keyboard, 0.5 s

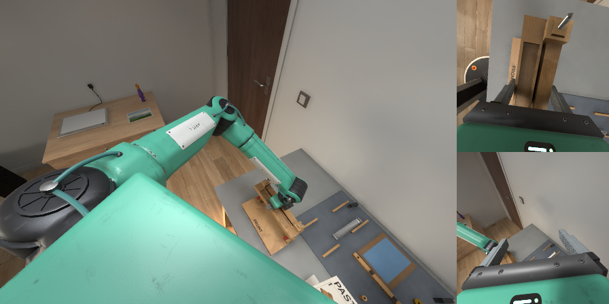R 507 257 57, 11 43 89, 99 -2 -12, 110. L 215 742 306, -9 98 15, 89 1 46, 71. Base. Head 32 50. Camera 934, 0 77 64, 100 0 0

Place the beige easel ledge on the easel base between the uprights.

L> f71 x10
